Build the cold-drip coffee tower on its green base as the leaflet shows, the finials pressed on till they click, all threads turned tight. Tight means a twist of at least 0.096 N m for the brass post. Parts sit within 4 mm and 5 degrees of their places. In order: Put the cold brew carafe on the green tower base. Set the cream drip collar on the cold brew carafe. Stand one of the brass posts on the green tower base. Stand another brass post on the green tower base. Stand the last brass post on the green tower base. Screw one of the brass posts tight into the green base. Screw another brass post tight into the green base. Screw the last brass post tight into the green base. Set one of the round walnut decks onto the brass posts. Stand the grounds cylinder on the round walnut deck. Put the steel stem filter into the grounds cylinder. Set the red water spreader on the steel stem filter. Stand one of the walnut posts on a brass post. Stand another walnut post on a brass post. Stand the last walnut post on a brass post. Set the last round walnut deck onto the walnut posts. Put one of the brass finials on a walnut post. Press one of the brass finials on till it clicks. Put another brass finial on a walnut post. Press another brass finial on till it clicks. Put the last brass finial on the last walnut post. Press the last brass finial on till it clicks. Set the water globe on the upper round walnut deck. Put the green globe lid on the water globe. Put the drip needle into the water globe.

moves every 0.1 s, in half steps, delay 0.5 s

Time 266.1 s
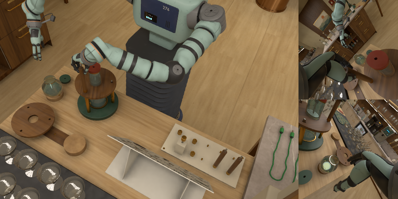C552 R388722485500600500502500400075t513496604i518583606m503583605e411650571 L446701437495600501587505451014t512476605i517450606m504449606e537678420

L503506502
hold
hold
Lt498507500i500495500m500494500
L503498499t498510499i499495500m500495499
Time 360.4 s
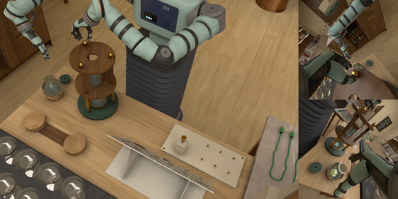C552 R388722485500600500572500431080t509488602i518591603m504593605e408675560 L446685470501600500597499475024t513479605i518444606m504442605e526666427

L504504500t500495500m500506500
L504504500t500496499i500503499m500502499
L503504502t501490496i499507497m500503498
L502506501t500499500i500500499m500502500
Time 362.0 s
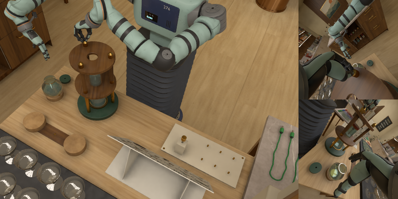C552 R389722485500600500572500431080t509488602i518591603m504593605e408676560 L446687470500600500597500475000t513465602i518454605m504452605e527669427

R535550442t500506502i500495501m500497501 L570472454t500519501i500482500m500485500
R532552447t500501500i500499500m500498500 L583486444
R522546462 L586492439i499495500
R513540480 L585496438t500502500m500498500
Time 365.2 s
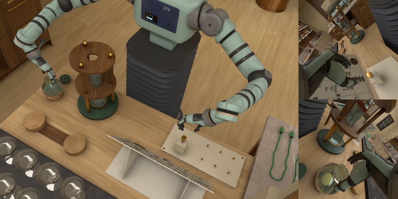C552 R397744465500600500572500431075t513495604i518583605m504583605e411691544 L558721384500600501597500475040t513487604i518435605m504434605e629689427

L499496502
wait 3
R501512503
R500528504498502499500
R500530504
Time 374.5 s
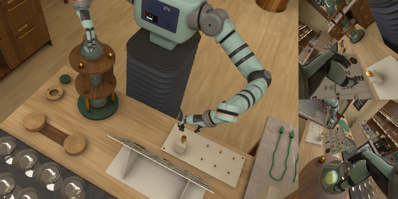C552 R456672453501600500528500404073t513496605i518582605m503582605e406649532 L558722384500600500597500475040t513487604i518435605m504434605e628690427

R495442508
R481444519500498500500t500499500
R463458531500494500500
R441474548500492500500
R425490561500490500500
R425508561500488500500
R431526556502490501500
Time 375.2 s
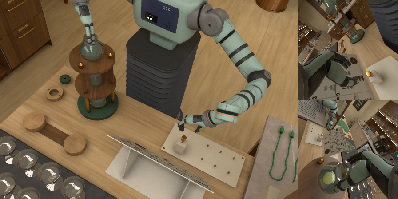C552 R455666454500600500528499404075t513495605i518583605m503583605e406645533 L558722383500600500597500475040t513487604i518435605m504434605e628690427

R439550547502492501500
R448572540502492501500
R454582539502492501500
R455586538502494501500
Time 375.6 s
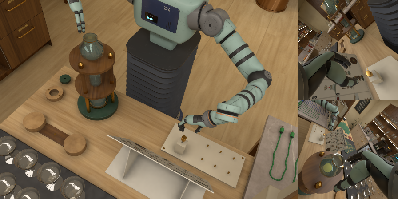C552 R443660463501600499533499406075t513495605i518583605m503583605e407643547 L558722383500600500597500475040t513487604i518435605m504434605e628690427

R460588534501494503500
R465590530499494502500
R472594525500496500500
R478598519502496501500
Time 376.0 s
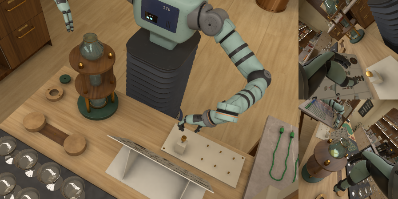C552 R430671474501600499540499409075t513495605i518583605m503583605e411643565 L558722384500600500597500475040t513487604i518435605m504434605e628690427

R480600516
R483600515499498502500
R483598515499498502500
R482598517
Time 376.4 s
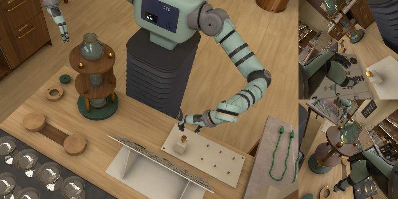C552 R420692481500600499545499411075t513495605i518583605m503583605e415641573 L558722384500600500597500475040t513487604i518435605m504434605e628690427

R482598517501498503500
R483598515499496502500
R483598515
R483598515501498503500
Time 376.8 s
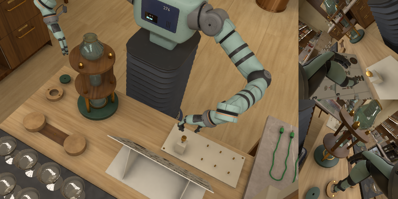C552 R416715484501600500547499412075t513495605i518583605m503583605e412649573 L557722384500600500597500475040t513487604i518435605m504434605e628690427

R483598515501498503500
R484594514
R489578510500498500500
R494558506
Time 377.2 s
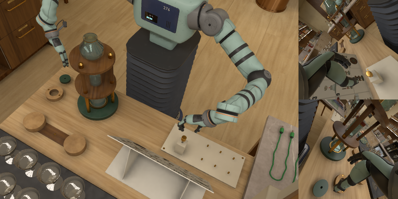C552 R411738488500600500549499413075t513495605i518583605m503583605e411663572 L558722384500600500597500475040t513487604i518435605m504434605e628690427

R498530503
hold
hold
hold
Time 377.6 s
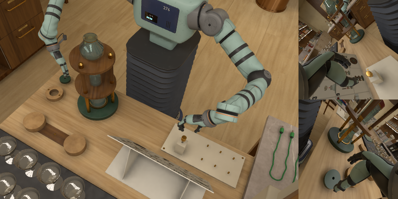C552 R408760491500600500550500414075t513495605i518583605m503583605e412680570 L557722384501600500597500475040t513487604i518435605m504434605e628690427

hold
hold
R501496498
hold
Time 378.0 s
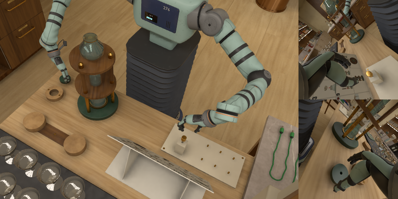C552 R407769492500600500551500414075t513495605i518583605m503583605e414687568 L557722384501600500597500475040t513487604i518435605m504434605e628690427

hold
hold
R502512501499500502500
R501528503
R501530503
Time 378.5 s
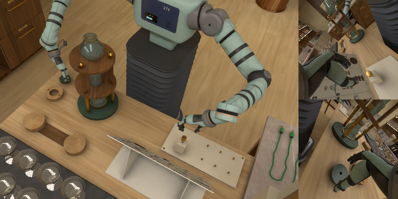C552 R407769491500600500551500414075t513495605i518583605m503583605e414687568 L558722384501600500597500475040t513487604i518435605m504434605e628690427

R502526501
R501514503
hold
hold
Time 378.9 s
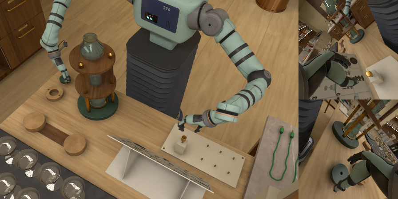C552 R407771491500600500551500414075t513495605i518583605m503583605e414688568 L558722384500600500597500475040t513487604i518435605m504434605e628690427

Rt500502500i500498500m500498500
Rt500504500i500495500m500495500
hold
Rt500504500i500496500m500495500
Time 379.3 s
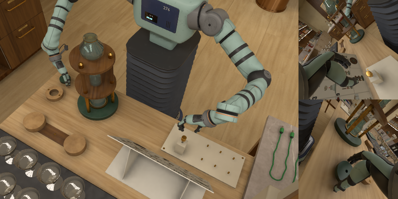C552 R407776491500600500551500414075t513495605i518583605m503583605e415692567 L557722384501600500597500475040t513487604i518435605m504434605e628690427

Rt500503500i500496500m500495500
Rt500504500i500496500m500495500
Ri500496500m500495500
Rt500503500i500496500m500495500
Rt500503500i500496500m500495500
Rt500503500i500496500m500495500
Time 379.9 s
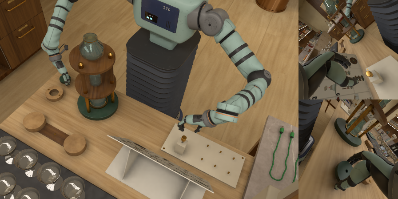C552 R407776491500600500551500414066t513499605i518578606m503578605e415692567 L558722384501600500597500475040t513487604i518435605m504434605e628690427

Rt499499500i500496500m500500499
Ri500496500m500501500
Ri500495500
Ri500500499
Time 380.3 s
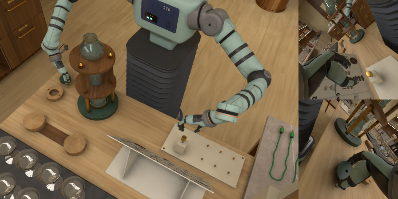C552 R407776492500600500551500414057t513503605i518574606m503573605e415692567 L558722384501600500597500475040t513487604i518435605m504434605e628690427

Rt501507500i500497500m500497500
Rt501514500i500494499m500495499
Rt501518499i500490499m500494499
hold
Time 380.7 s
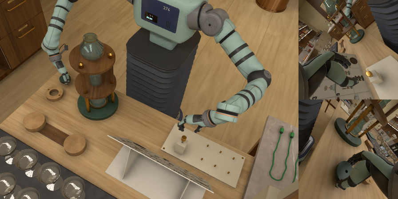C552 R407776491500600500551500414055t513503605i518569606m503571605e415692567 L558722384501600500597500475040t513487604i518435605m504434605e628690427

Rt501517499i499488499m500493499
hold
hold
R503466499
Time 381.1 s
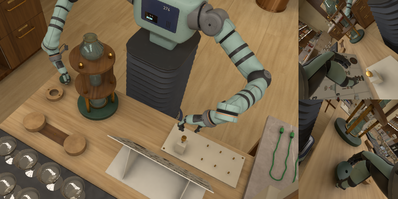C552 R407776492500600500551500414053t513504605i518568605m503571605e415692567 L558722384501600500597500475040t513487604i518435605m504434605e628690427

R504434498
R510412495
R515400491501502498500e484428511
R519396489e486422507
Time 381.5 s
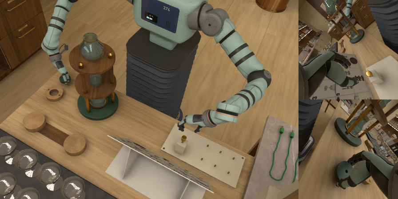C552 R407776491500600500551500414051t513505605i517568605m503570605e415692567 L558722384501600500597500475040t513487604i518435605m504434605e628690427

R520396487498502499500e490424505
R519396489498502499500
R519396489501502498500
R518394487501502498500
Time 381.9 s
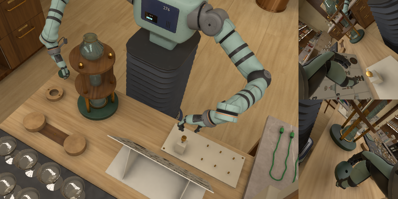C552 R408761490499600500551500414051t513505605i517568605m503570605e413683569 L557722384501600500597500475040t513487604i518435605m504434605e628690427

R518394487499502497500
R519394489499502497500
R519394489500504500500
R518396487
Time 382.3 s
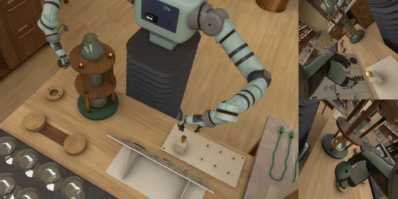C552 R412738487499600500549500413051t513505605i517568605m503570605e411666571 L558722384501600500597500475040t513487604i518435605m504434605e628690427

R518396487499502497500t499517498
R523398486499502497500
R528400482500504500500
R535404475500506500500
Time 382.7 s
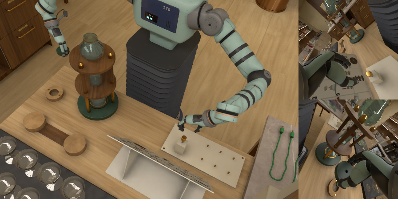C552 R416715484499600500547500412051t513505605i517568605m503570605e412651573 L557722384501600500597500475040t513487604i518435605m504434605e628690427

R543410470499506497500
R545412467499506497500
R546412465500506500500
R549416465500508500500
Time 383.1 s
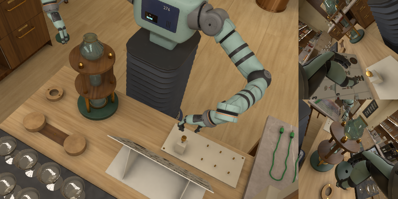C552 R420693481499600500545500411051t512505604i517567605m503570605e414642573 L558722384501600500597500475040t513487604i518435605m504434605e628690427

R551424464498508499500t502517499
R560446458498508499500
R569472451500510500500
R574490448500512500500
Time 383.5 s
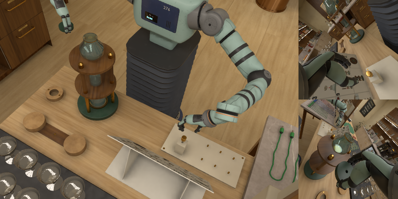C552 R429673474500600500541500409051t512505604i517567605m503570605e411645566 L558722384501600500597499475040t513487604i518435605m504434605e628690427

R571500448498510499500
R553514462498508499500
R532524480
R513518494497502498500
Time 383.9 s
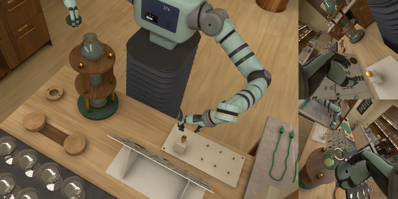C552 R442659464499600500535501406051t512505604i517567605m503569605e407644549 L558722384501600500597499475040t513487604i518435605m504434605e628690427

hold
R500498504
hold
R501498503
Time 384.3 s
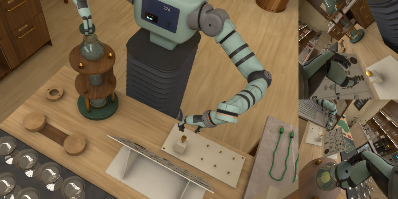C552 R455661453499600501528501404051t513505604i517567605m503569605e407643531 L558722383500600500597500475040t513487604i518435605m504434605e628690427

R499504502501500498500
R499508502500500496500
R500510504500500496500
R500508504
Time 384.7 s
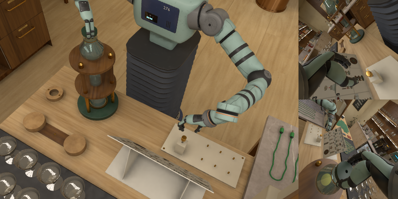C552 R456663453500600500527500404051t513505604i517567605m503569605e407644530 L558722384501600500597500475040t513487604i518435605m504434605e628690427

R501506503
R501508503
R501510503
R501508503
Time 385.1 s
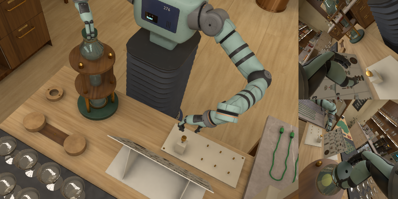C552 R456664453502600500527500404051t513505604i517567605m503569605e407645530 L558722383500600500597500475040t513487604i518435605m504434605e628690427

R501504503
hold
hold
Rt500513500i500492499m500496500
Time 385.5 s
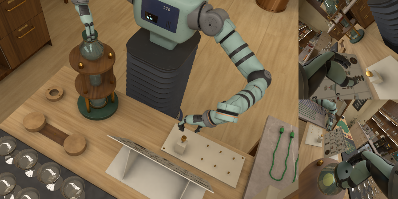C552 R456667453502600500527500404051t513505604i517567605m503569605e406647531 L558722384500600500597500475040t513487604i518435605m504434605e628690427

Rt500504500i500497500m500499500
Rt500499500i500501500m500501500
Rt500499500m500501500
Rt500499500i500502500m500502500
Rt500498500i500503500m500503500
Rt500495500i500508500m500507500
Rt500490500i500514500m500511500
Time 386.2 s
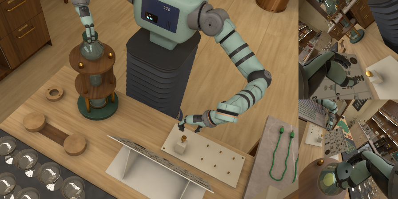C552 R456668453502600500527500404054t513503604i517568606m503570605e406647531 L558722384500600500597500475040t513487604i518435605m504434605e628690427

Rt500493500m500511500
Rt500497500
hold
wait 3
R500498504
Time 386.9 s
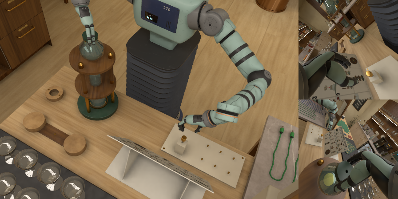C552 R456668453502600500527500404075t512494604i517582606m503581605e406647531 L558722384500600500597500475040t513487604i518435605m504434605e628690427

hold
R500498504
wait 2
R498470503 L499518509
R491444506 L499540516
R473446516 L499556521499498502500
R452460526 L498564522
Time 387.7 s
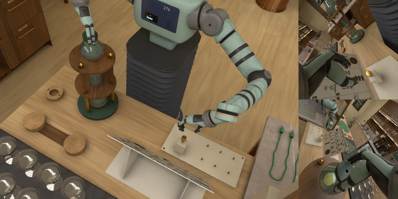C552 R456668453502600500527500404077t512494604i517584606m503584605e406647531 L558722384500600500597500475040t513487604i518435605m504434605e628690427

R429478537 L498556518
R414494542499500502500 L500540512
R416518542 L498520506
R427540536
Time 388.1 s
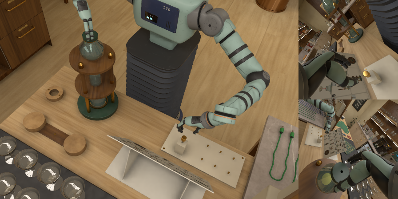C552 R454661454502600500528500404077t512494604i517584606m503584605e407644532 L557728385500600500597500476040t513487604i518435605m504434605e629693428

R436558530
R440570528
R441576529
R442576532501500503500
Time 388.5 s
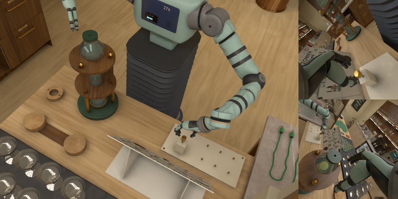C552 R438658462502600499528499404077t512494604i517584606m503584605e407643545 L557740388500600500597500476040t513487604i518435605m504434605e628700433

R440576531
R440578531
R440578531
R441576529
